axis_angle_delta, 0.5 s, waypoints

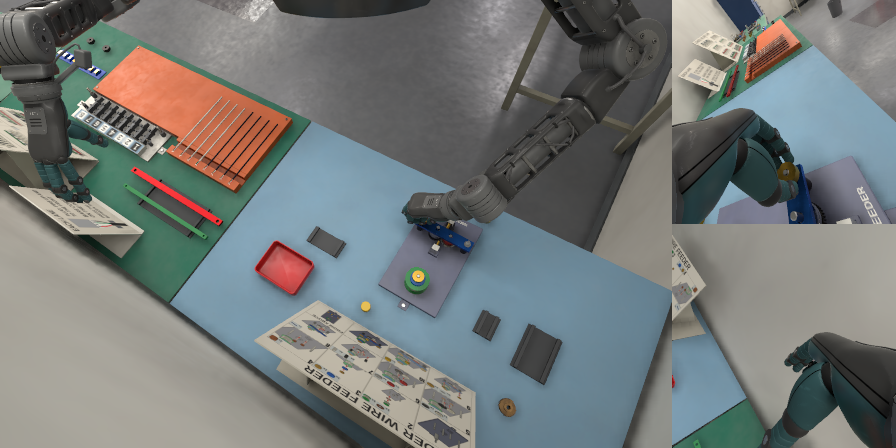R 405 -466 411, 0 0 -100, 100 0 0, 96, tips 15 -12 123, 21 106 124, 4 106 125, -13 107 122. L 340 168 76, 1 1 -100, 33 94 1, 19, tips 15 -29 124, 24 -64 126, 6 -63 125, -10 -40 65. Base. Camera 751 64 974, -40 -12 -91, -6 99 -10

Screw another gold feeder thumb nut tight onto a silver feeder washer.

right position: 0.0 0.0 0.0
left position: 0.0 -0.1 0.0; rotation: 0.03 0.00 -1.00 15.9; gripper: 0.3; thumb: 0.3 -2.9 -1.1; index: -0.2 1.5 -0.5; middle: 0.0 1.2 -0.5; ring: 0.0 0.0 -0.6
base: 0.0 0.0 0.0
